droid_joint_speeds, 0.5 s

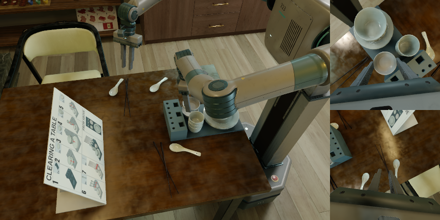R joints 76 44 -81 82 -96 73 -14, 720 -286 179, 14 20 -97, 78 -63 -1, 27. L joints 80 5 -107 96 88 -80 -123, 457 -51 91, -17 12 -98, 58 82 0, 82. Torso joints 796. Base. Camera 809 712 1039, -18 -61 -77, -97 26 2

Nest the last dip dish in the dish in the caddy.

[-0.19, -0.24, 0.04, -0.77, 0.10, -0.18, -0.74, 0.79, -0.01, 0.00, 0.00, 0.00, -0.01, 0.00, 0.00, 0.45, 0.000, 0.000, 0.000, 0.000]
